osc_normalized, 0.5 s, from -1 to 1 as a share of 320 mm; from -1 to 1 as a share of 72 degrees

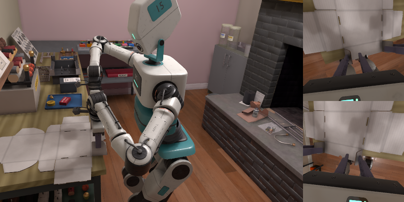R 343 -48 886, 0 31 -95, 0 -95 -31, 40. L 343 138 886, 0 -31 -95, 0 -95 31, 40. Base. Camera 378 1107 1559, -25 -87 -43, -97 24 7

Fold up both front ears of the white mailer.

[0.001, 0.111, -0.093, -0.046, 0.000, 0.000, 0.38, -0.001, -0.109, -0.093, 0.044, -0.003, 0.000, 0.37, 0.000, 0.000, 0.000]
